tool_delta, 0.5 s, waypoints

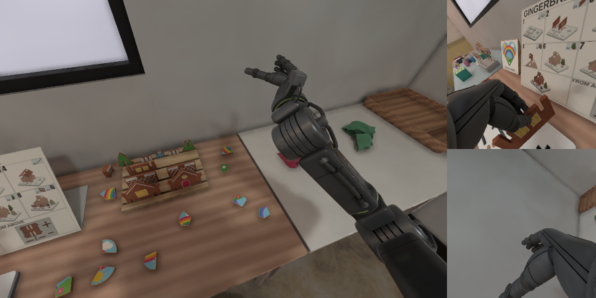R 94 180 430, -62 -11 78, 78 1 62, 81, tips 13 -10 103, 18 89 104, 3 90 105, -11 90 102, -24 88 86. L -686 551 77, 0 96 29, 100 1 -5, 3, tips 13 -31 104, 18 -47 106, 3 -46 105, -11 -43 102, -23 -43 92. Base. Camera 701, 0 72 69, 100 0 0

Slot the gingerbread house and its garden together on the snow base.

R500500500500500500500 L441459526510495484497t498486494i499508497m500503499r501503499 B500500500
